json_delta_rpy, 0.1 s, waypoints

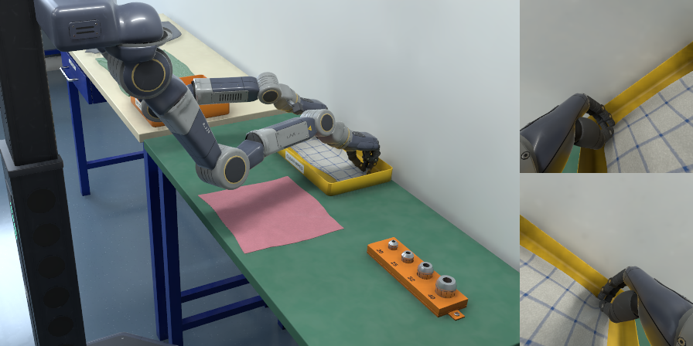R 709 -114 25, 29 0 -96, 96 1 29, 0, tips 15 41 123, 24 53 125, 7 54 124, -10 43 56, -22 42 51. L 706 115 23, 29 0 -96, -96 -1 -29, 0, tips 16 -42 123, 24 -54 125, 7 -52 124, -10 -43 56, -22 -42 51. Base. Camera -265 -1406 858, 40 78 -48, 89 -45 2

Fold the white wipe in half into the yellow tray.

{"right": {"position": {"x": 0.2, "y": -0.2, "z": -0.5}, "thumb": {"thumb_x": 0.0, "thumb_y": -4.0, "thumb_z": 0.0}, "index": {"index_x": 0.0, "index_y": 5.0, "index_z": 0.0}, "middle": {"middle_x": 0.0, "middle_y": 5.0, "middle_z": 0.0}, "ring": {"ring_x": 0.0, "ring_y": -2.0, "ring_z": 6.0}, "little": {"little_x": 1.0, "little_y": -2.0, "little_z": 5.0}}, "left": {"position": {"x": 0.6, "y": 0.1, "z": -1.2}, "rotation": {"roll": 0.0, "pitch": 0.3, "yaw": 0.0}, "thumb": {"thumb_x": -1.0, "thumb_y": 4.0, "thumb_z": 0.0}, "index": {"index_x": -1.0, "index_y": -5.0, "index_z": 0.0}, "middle": {"middle_x": 0.0, "middle_y": -6.0, "middle_z": 1.0}, "ring": {"ring_x": 0.0, "ring_y": 1.0, "ring_z": 3.0}, "little": {"little_x": 1.0, "little_y": 2.0, "little_z": 5.0}}, "base": {"forward": -0.1, "left": 0.8, "turn_left": 0.0}}
